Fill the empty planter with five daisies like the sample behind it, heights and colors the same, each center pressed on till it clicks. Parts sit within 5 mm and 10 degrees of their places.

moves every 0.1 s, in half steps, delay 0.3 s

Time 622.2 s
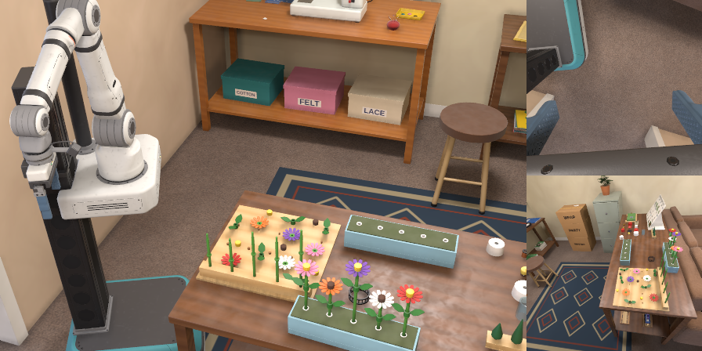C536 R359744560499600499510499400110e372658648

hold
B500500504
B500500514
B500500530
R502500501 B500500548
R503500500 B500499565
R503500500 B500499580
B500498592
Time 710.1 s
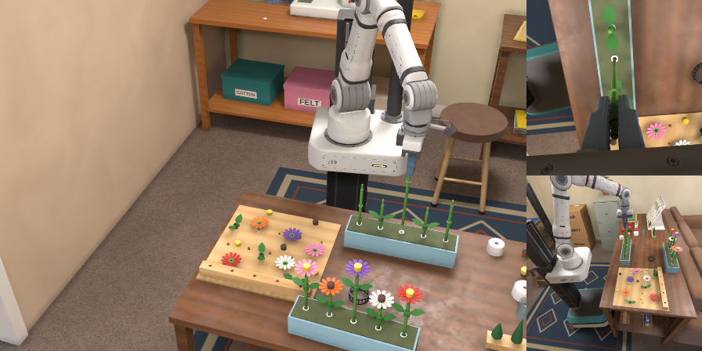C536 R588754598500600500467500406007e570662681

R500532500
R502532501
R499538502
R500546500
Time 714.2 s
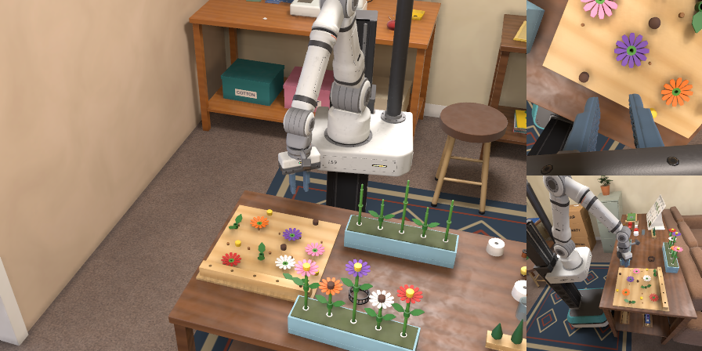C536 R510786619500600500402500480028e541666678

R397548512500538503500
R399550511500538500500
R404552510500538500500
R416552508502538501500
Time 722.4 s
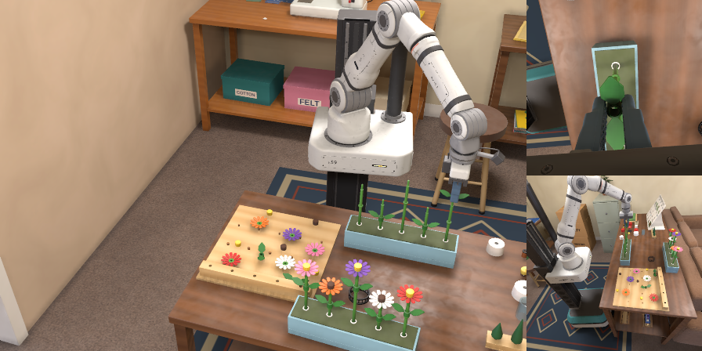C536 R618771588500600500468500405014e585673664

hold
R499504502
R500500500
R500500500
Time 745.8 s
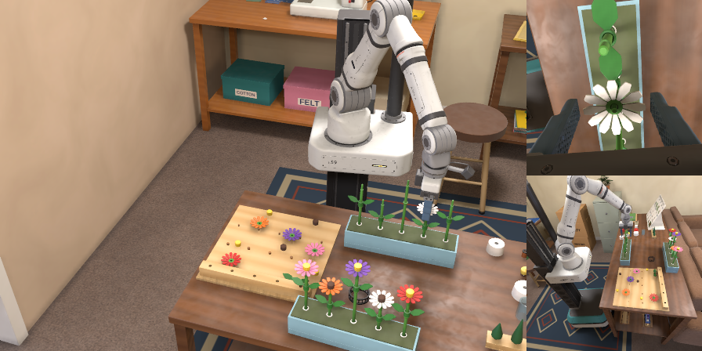C536 R603784593500600500467500406068e579671664

R504456538
R504468571
R504484594
R497500603
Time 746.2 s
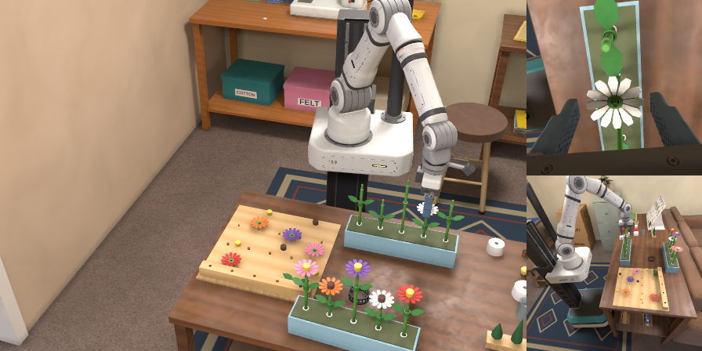C536 R603778596500600500467500406059e578668669

R475512599
R449518587
R421522563
R406524541
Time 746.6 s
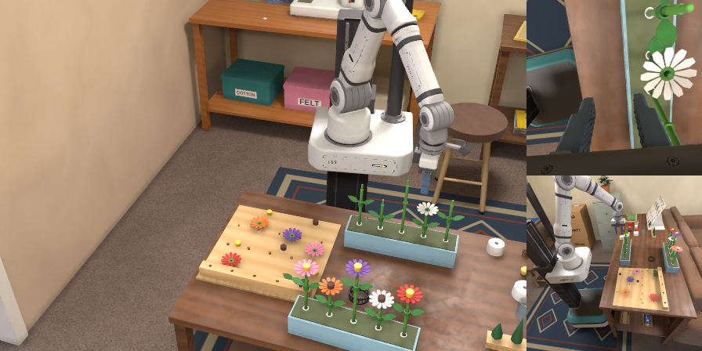C536 R603777613500600500467500406031e575662684

R397526522
R395526515
R394524507
R393524501
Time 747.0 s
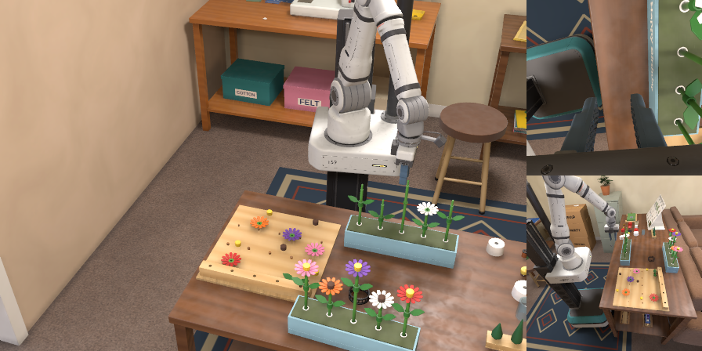C536 R586781626500600500467500406031e568659691

R391524497
R391524497
R392526496
R394532497
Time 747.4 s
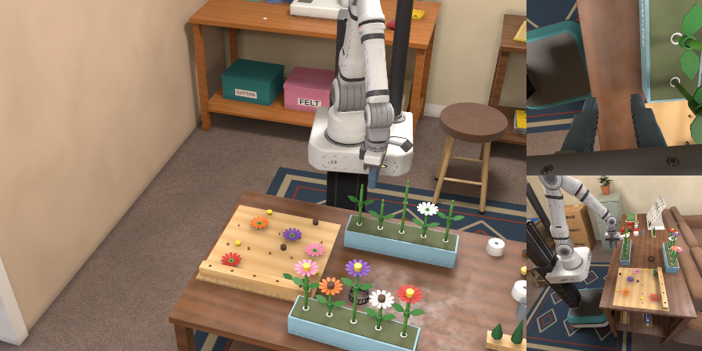C536 R565786627500600500467500406031e562659689

R398544495
R407556497
R425570496
R447576497
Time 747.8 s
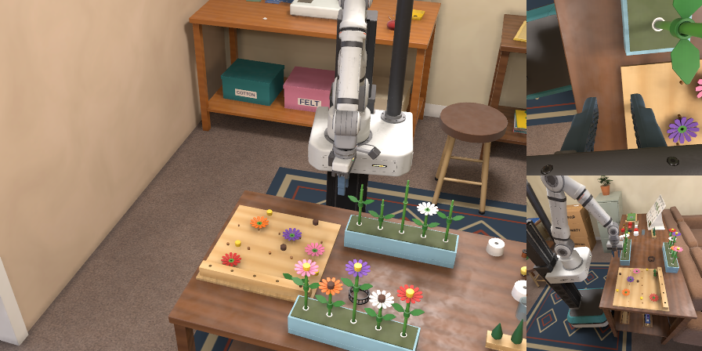C536 R543792627500600500467500406031e554662682

R471564498
R487546497
R496528499
R497518500
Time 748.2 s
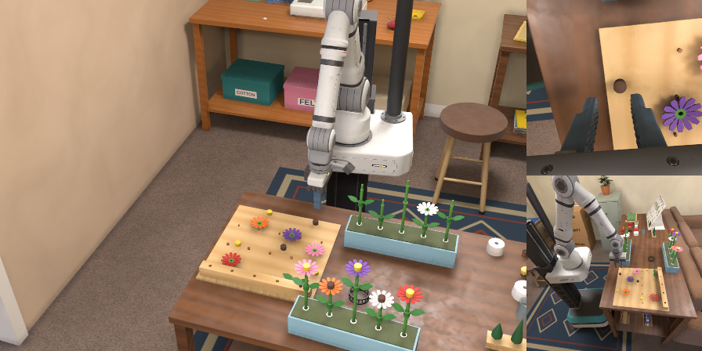C536 R529806627500600501467500406031e545669669

hold
hold
hold
R504514498
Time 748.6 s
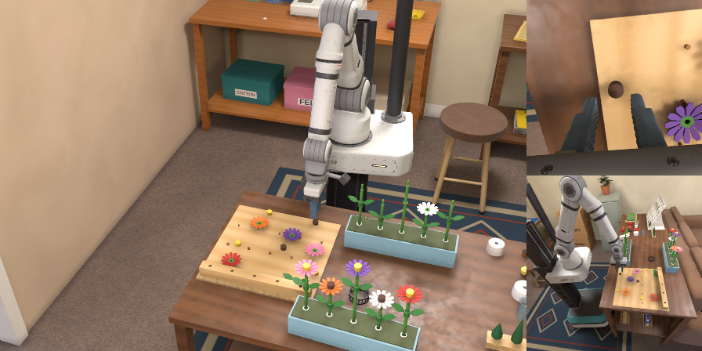C536 R528812627499600500467500406031e543671666

R505528496
R504538495
R500538497
R500528500
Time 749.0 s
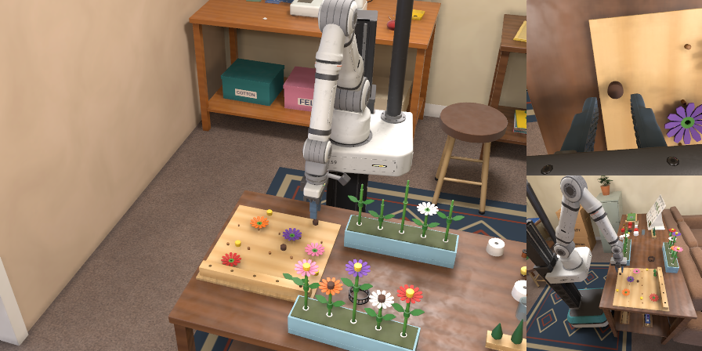C536 R528814627499600500467500406031e543672663

R500516500
R500506500
hold
hold
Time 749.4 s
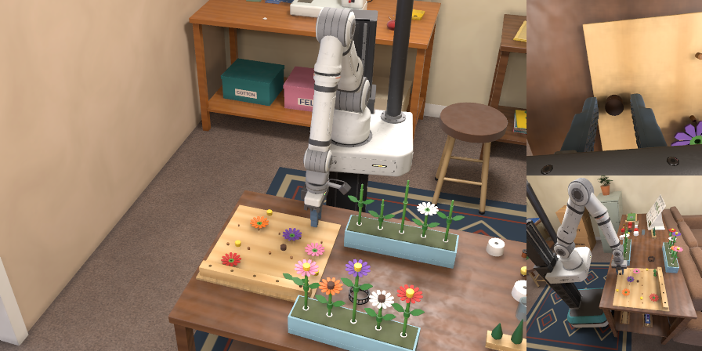C536 R528820626499600500467500406031e541676658

R502500501500500500477
hold
hold
hold
hold
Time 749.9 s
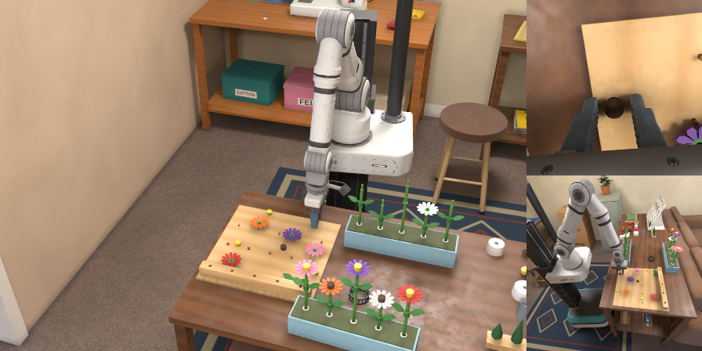C536 R529821626499600500467500406031e541676658

hold
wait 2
R500478500
R504454501
R525428507
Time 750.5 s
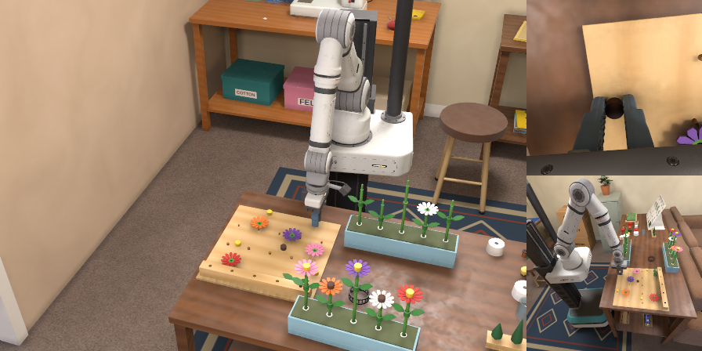C536 R529821626499600500467500406017e541676658

R549418512
R574422519
R590436524
R599450525
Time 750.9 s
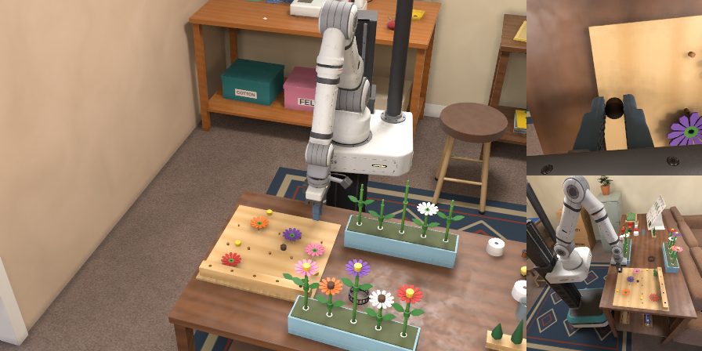C536 R533808627499600500467500406017e548668669

R604456522
R606460516
R608460507
R606458490
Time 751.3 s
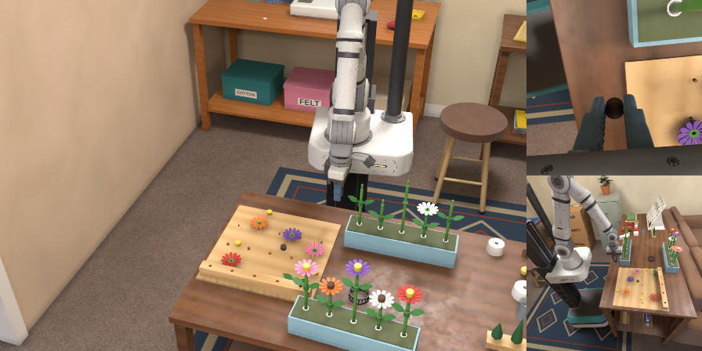C536 R550797631499600500467500406017e559661684

R602454475
R596454457
R588456441
R576460424
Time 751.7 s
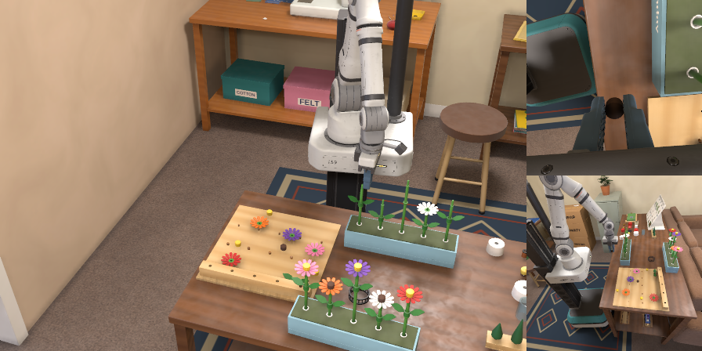C536 R575787630499600500467500406017e566659691

R567462413
R557462405
R553464405
R545472411
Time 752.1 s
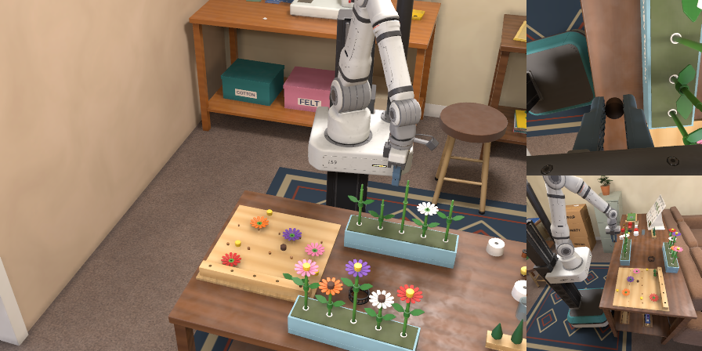C536 R591778616499600500467500406017e571661685

R541482423
R531496443
R520506465
R508510483
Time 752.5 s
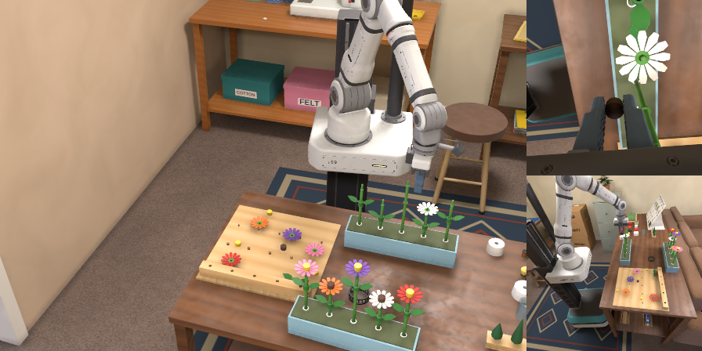C536 R599772599499600501467500406017e576666673

R502510494
R501506498
hold
hold
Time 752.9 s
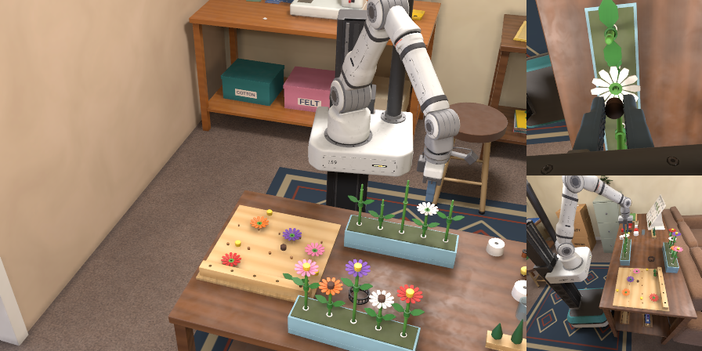C536 R603773593500600500467500406017e578669669

hold
R498516499
R497530500
R499534502
R499526502
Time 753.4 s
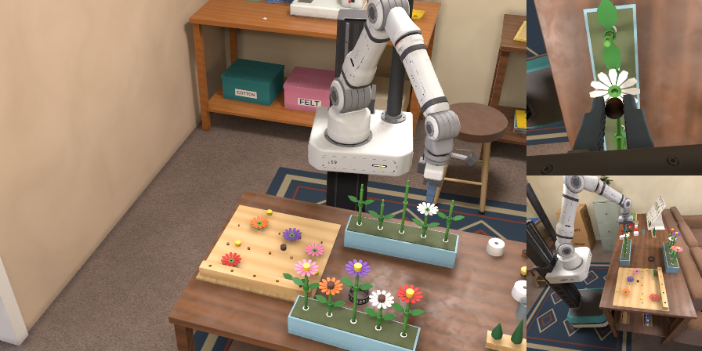C536 R603774593500600500467500406017e578669668

R500522500
R500520500
R500520500
R502518501
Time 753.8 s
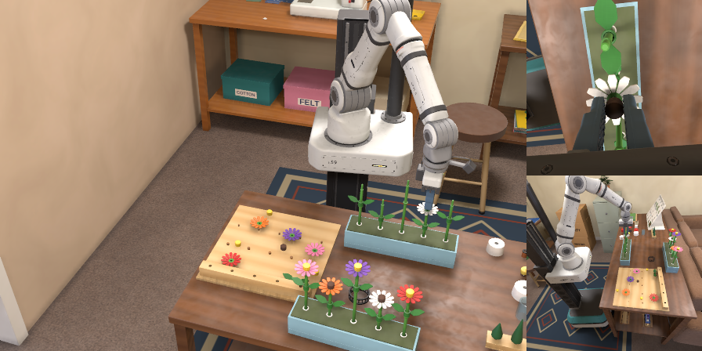C536 R603781593500600500467500406017e579670665

R499522502
R500526500
R499526502
hold
